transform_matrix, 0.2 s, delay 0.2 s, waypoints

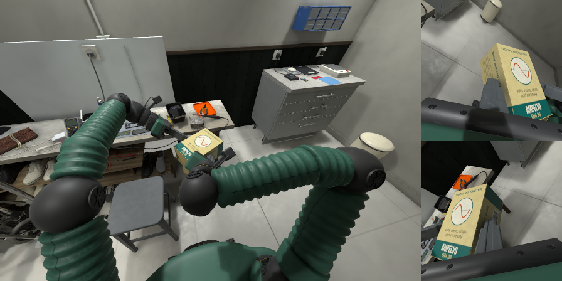R 415 -90 907, 73 -25 -63, -58 -72 -38, 0. L 532 -24 908, -17 -76 -63, -92 -11 38, 0. Base. Head -14 45. Camera 112 -17 1317, 68 -17 -71, -24 -97 0
right matrix: 0.359 -0.580 0.731 0.415 -0.646 -0.720 -0.253 -0.090 0.673 -0.382 -0.633 0.907; gripper: 0.000
left matrix: 0.361 -0.917 -0.169 0.532 -0.645 -0.114 -0.756 -0.024 0.673 0.382 -0.633 0.908; gripper: 0.000
base: 0.000 0.000 0.000
head: -0.242 0.786

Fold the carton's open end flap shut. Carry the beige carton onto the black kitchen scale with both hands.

right matrix: 0.371 -0.562 0.739 0.417 -0.644 -0.729 -0.231 -0.089 0.668 -0.391 -0.633 0.907
left matrix: 0.367 -0.914 -0.175 0.529 -0.644 -0.113 -0.757 -0.028 0.672 0.390 -0.630 0.909
base: 0.029 -0.050 0.000
head: -0.233 0.791
